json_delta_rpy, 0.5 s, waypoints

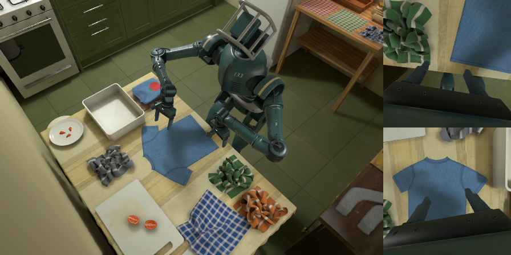R 513 -78 932, 34 10 -93, 20 -98 -3, 84. L 325 175 905, -1 2 -100, -7 -100 -2, 84. Base. Camera 952 732 2180, -36 -45 -82, -79 61 1

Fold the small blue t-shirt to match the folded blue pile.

{"right": {"position": {"x": 42.7, "y": 178.8, "z": -52.2}, "rotation": {"roll": 2.7, "pitch": -7.2, "yaw": 12.1}, "grip": 0.38}, "left": {"position": {"x": -16.2, "y": -29.8, "z": -48.3}, "grip": 0.34}, "base": {"forward": -0.2, "left": -0.1, "turn_left": 0.0}}
